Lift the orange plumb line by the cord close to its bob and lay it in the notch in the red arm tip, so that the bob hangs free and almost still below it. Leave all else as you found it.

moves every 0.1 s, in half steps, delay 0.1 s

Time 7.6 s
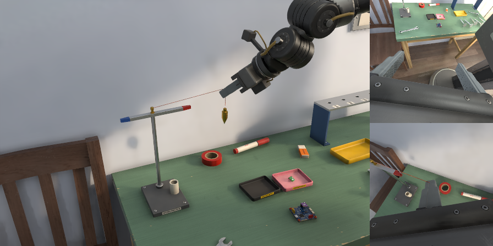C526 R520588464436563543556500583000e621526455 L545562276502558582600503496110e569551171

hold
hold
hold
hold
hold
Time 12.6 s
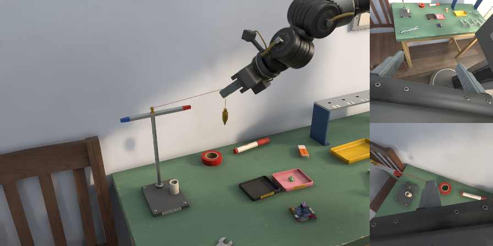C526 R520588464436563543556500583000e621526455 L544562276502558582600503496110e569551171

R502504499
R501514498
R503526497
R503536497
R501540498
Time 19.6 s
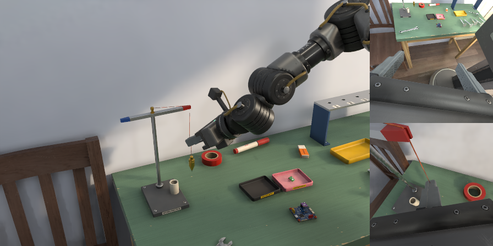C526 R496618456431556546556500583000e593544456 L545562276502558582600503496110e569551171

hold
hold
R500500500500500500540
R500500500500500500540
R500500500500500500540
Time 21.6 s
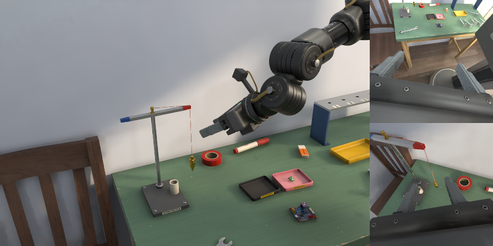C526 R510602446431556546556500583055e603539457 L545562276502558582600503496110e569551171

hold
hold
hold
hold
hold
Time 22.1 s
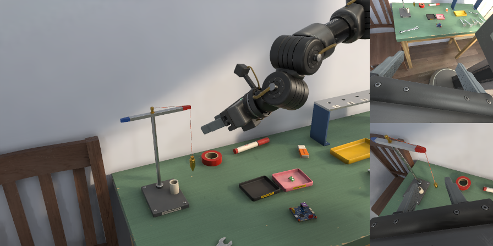C526 R510601446431556546556500583055e603538457 L545562276502558582600503496110e569551171

hold
hold
R502500499
hold
hold
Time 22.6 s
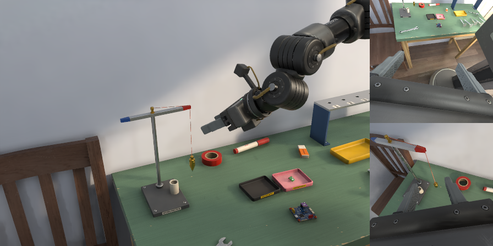C526 R510601446431556546556500583055e603538457 L545562276502558582600503496110e569551171

hold
hold
hold
hold
hold
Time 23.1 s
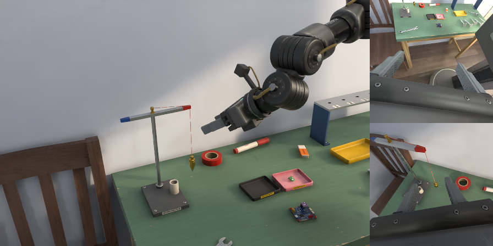C526 R511601446431556546556500583055e603538457 L545562276502558582600503496110e569551171

done
